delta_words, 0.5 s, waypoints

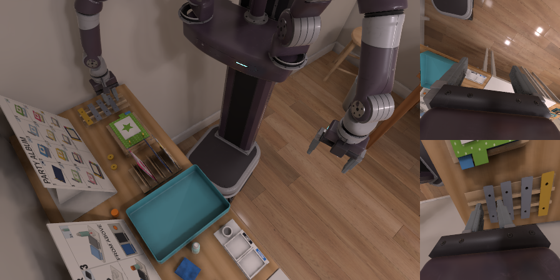R -376 912 795, 7 100 -2, -80 4 -59, 32. L 373 655 382, 0 100 0, 82 0 -57, 94. Base. Camera 1765, 5 83 55, 100 -6 0

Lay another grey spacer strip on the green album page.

R left 7 down 8 away 9 tipaway 1 cw 1 tipleft 4 L right 0 tipaway 0 B500500500
